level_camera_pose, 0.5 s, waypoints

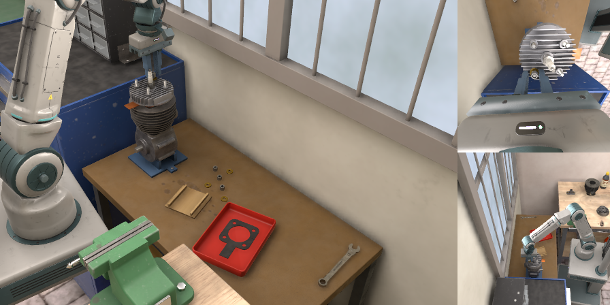R -202 662 1214, -1 100 1, -69 0 -72, 22. Base. Camera 943, 1 61 79, 100 -2 0
R449665554499600501431500428022 B500500500

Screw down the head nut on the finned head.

R450666554499600500535500406022
